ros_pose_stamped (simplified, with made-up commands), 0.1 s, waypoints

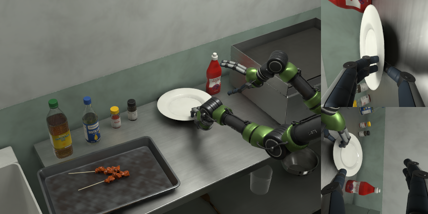R 530 -285 245, 96 -13 -26, 25 -4 97, 126, tips 0 -75 146, 12 74 147, -12 74 147. L 661 -242 56, 51 -75 -43, -24 35 -90, 0, tips 0 16 145, 12 2 141, -12 2 141. Camera 331 1368 1356, 23 -76 -61, -96 -27 -3
right_pose: {position: {x: 0.5305, y: -0.2853, z: 0.2454}, orientation: {x: 0.598, y: 0.519, z: 0.400, w: 0.460}}
right_gripper: {position: 0.1261}
right_thumb: {thumb_x: 0.0000, thumb_y: -0.0749, thumb_z: 0.1456}
right_index: {index_x: 0.0115, index_y: 0.0737, index_z: 0.1467}
right_middle: {middle_x: -0.0115, middle_y: 0.0737, middle_z: 0.1467}
left_pose: {position: {x: 0.6612, y: -0.2420, z: 0.0558}, orientation: {x: -0.251, y: 0.806, z: -0.511, w: 0.158}}
left_gripper: {position: 0.0000}
left_thumb: {thumb_x: 0.0000, thumb_y: 0.0155, thumb_z: 0.1446}
left_index: {index_x: 0.0115, index_y: 0.0022, index_z: 0.1414}
left_middle: {middle_x: -0.0115, middle_y: 0.0024, middle_z: 0.1409}

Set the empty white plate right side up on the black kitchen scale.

right_pose: {position: {x: 0.5303, y: -0.2844, z: 0.2459}, orientation: {x: 0.598, y: 0.521, z: 0.400, w: 0.459}}
right_index: {index_x: 0.0115, index_y: 0.0736, index_z: 0.1468}
right_middle: {middle_x: -0.0115, middle_y: 0.0736, middle_z: 0.1468}
left_pose: {position: {x: 0.6589, y: -0.2395, z: 0.0448}, orientation: {x: -0.261, y: 0.843, z: -0.449, w: 0.141}}
left_thumb: {thumb_x: 0.0000, thumb_y: -0.0066, thumb_z: 0.1347}
left_index: {index_x: 0.0115, index_y: 0.0252, index_z: 0.1232}
left_middle: {middle_x: -0.0115, middle_y: 0.0248, middle_z: 0.1229}
